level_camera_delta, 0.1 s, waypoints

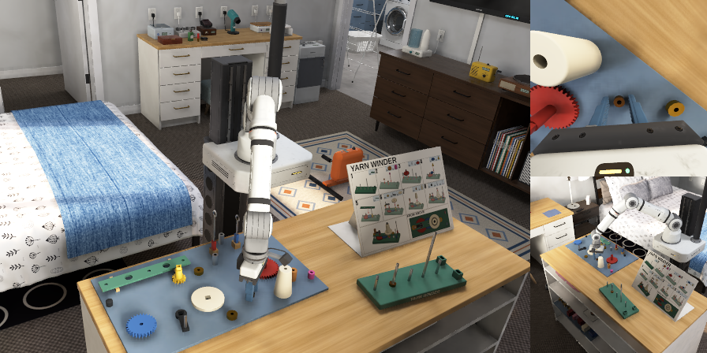R 34 929 1061, 0 100 0, -29 0 -96, 34. Base. Camera 1811, 4 47 88, 100 -8 0

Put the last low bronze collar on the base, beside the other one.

R500499500500500500466 B500500500
